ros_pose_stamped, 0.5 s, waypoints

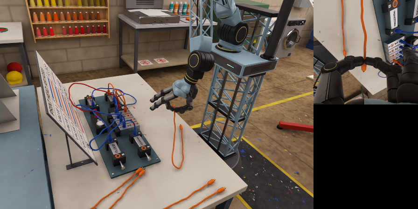R 610 232 157, 22 -21 -95, 85 -43 29, 0, tips 0 -16 158, 30 106 171, 0 5 161, -30 106 171. Base. Camera 1157 931 746, -46 -71 -54, -87 49 8
pose: {position: {x: 0.6104, y: 0.2317, z: 0.1570}, orientation: {x: 0.845, y: 0.512, z: 0.043, w: 0.148}}
gripper: {position: 0.0000}
thumb: {thumb_x: 0.0000, thumb_y: -0.0162, thumb_z: 0.1581}
index: {index_x: 0.0303, index_y: 0.1056, index_z: 0.1706}
middle: {middle_x: 0.0000, middle_y: 0.0052, middle_z: 0.1610}
ring: {ring_x: -0.0303, ring_y: 0.1056, ring_z: 0.1706}
base: {forward: 0.0000, left: 0.0000, turn_left: 0.000}

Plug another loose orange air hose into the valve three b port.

pose: {position: {x: 0.6529, y: 0.1830, z: 0.1851}, orientation: {x: 0.923, y: 0.253, z: 0.179, w: 0.230}}
thumb: {thumb_x: 0.0000, thumb_y: -0.0102, thumb_z: 0.1551}
index: {index_x: 0.0303, index_y: 0.1088, index_z: 0.1687}
middle: {middle_x: 0.0000, middle_y: -0.0054, middle_z: 0.1544}
ring: {ring_x: -0.0303, ring_y: 0.1088, ring_z: 0.1687}
base: {forward: 0.0002, left: 0.0000, turn_left: -0.001}
